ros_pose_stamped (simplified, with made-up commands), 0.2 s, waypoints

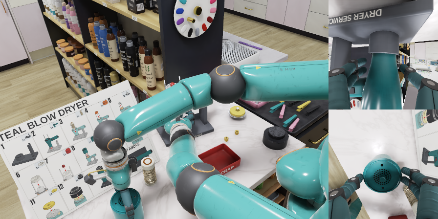R 545 65 86, 1 1 -100, 75 -66 0, 84, tips 0 -53 146, 12 48 147, -12 48 147. L 571 -312 85, 50 -80 -34, 85 53 0, 74, tips 0 46 145, 12 -45 146, -12 -46 147. Base. Camera 197 410 735, 40 -69 -60, -89 -45 -8
right_pose: {position: {x: 0.5454, y: 0.0652, z: 0.0855}, orientation: {x: -0.912, y: -0.410, z: -0.006, w: 0.001}}
right_gripper: {position: 0.0837}
right_thumb: {thumb_x: 0.0000, thumb_y: -0.0530, thumb_z: 0.1456}
right_index: {index_x: 0.0115, index_y: 0.0479, index_z: 0.1467}
right_middle: {middle_x: -0.0115, middle_y: 0.0476, middle_z: 0.1467}
left_pose: {position: {x: 0.5712, y: -0.3123, z: 0.0846}, orientation: {x: 0.398, y: 0.716, z: -0.276, w: 0.503}}
left_gripper: {position: 0.0740}
left_thumb: {thumb_x: 0.0000, thumb_y: 0.0459, thumb_z: 0.1452}
left_index: {index_x: 0.0115, index_y: -0.0447, index_z: 0.1464}
left_middle: {middle_x: -0.0115, middle_y: -0.0456, middle_z: 0.1468}
base: {forward: 0.0000, left: 0.0000, turn_left: 0.000}

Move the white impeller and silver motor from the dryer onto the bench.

right_pose: {position: {x: 0.5441, y: 0.0637, z: 0.1295}, orientation: {x: -0.912, y: -0.410, z: -0.006, w: 0.001}}
right_gripper: {position: 0.0917}
right_thumb: {thumb_x: 0.0000, thumb_y: -0.0550, thumb_z: 0.1456}
right_index: {index_x: 0.0115, index_y: 0.0536, index_z: 0.1467}
right_middle: {middle_x: -0.0115, middle_y: 0.0532, middle_z: 0.1466}
left_pose: {position: {x: 0.5713, y: -0.3123, z: 0.0848}, orientation: {x: 0.399, y: 0.716, z: -0.276, w: 0.503}}
left_gripper: {position: 0.0745}
left_thumb: {thumb_x: 0.0000, thumb_y: 0.0461, thumb_z: 0.1452}
left_index: {index_x: 0.0115, index_y: -0.0453, index_z: 0.1464}
left_middle: {middle_x: -0.0115, middle_y: -0.0460, middle_z: 0.1468}
base: {forward: -0.0002, left: -0.0001, turn_left: 0.000}
